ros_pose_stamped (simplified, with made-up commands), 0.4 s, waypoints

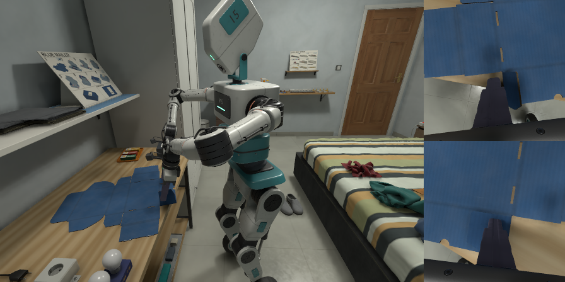R 436 -150 21, 27 19 -94, -5 -98 -22, 0. L 455 91 64, 26 -13 -96, -5 -99 12, 0. Base. Camera 461 860 616, -27 -89 -37, -95 31 -3
right_pose: {position: {x: 0.4365, y: -0.1500, z: 0.0212}, orientation: {x: -0.985, y: 0.042, z: -0.134, w: 0.104}}
right_gripper: {position: 0.0000}
left_pose: {position: {x: 0.4551, y: 0.0915, z: 0.0636}, orientation: {x: 0.989, y: -0.019, z: 0.132, w: 0.065}}
left_gripper: {position: 0.0000}
base: {forward: 0.0000, left: 0.0000, turn_left: 0.000}

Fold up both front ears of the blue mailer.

right_pose: {position: {x: 0.4360, y: -0.1498, z: 0.0182}, orientation: {x: -0.985, y: 0.042, z: -0.133, w: 0.104}}
right_gripper: {position: 0.0001}
left_pose: {position: {x: 0.5201, y: 0.1367, z: 0.0607}, orientation: {x: 0.991, y: -0.027, z: 0.129, w: 0.004}}
left_gripper: {position: 0.0003}
